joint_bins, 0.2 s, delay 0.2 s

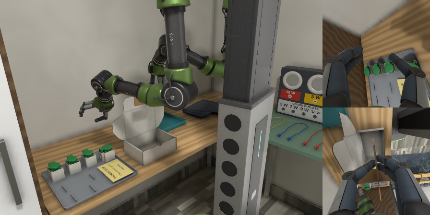R joints -55 -9 128 -33 -97 -125, 312 25 314, -3 6 -100, -99 16 4, 0, tips 0 -8 145, 12 7 146, -12 7 146. L joints 12 -12 110 21 -81 29, 516 279 229, 74 21 -64, -35 -70 -63, 60, tips 0 39 145, 12 -38 147, -12 -38 147. Torso joints 821. Base. Camera -439 856 653, 62 -70 -35, -76 -65 -3

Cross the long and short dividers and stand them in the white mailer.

126 126 102 125 151 144 0 128 128 128 128 128 128 128 128 128 121 132 122 125 140 190 121 128 128 128 128 128 128 128 128 128 128 128 128 128
